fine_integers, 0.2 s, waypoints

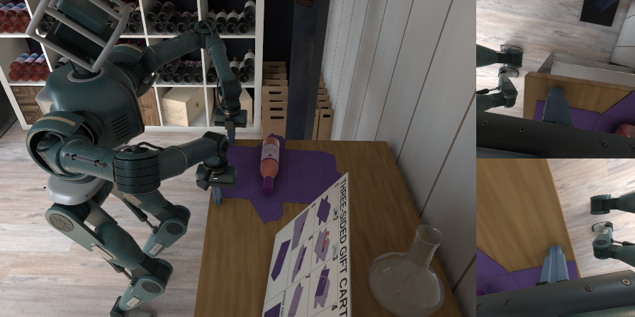R 412 -111 12, 1 -3 -100, -100 -4 -1, 0. L 400 193 12, -1 2 -100, 100 5 -1, 0. Base. Camera 608 -882 834, -13 76 -64, 99 16 -1
41191,-11146,1229,22529,-21662,415,0,40014,19305,1217,-21592,-22600,-108,0,0,0,0

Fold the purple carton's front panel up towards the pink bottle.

41127,-10539,928,22477,-21608,346,0,40038,18892,1017,-21570,-22560,-64,0,8,-11,0
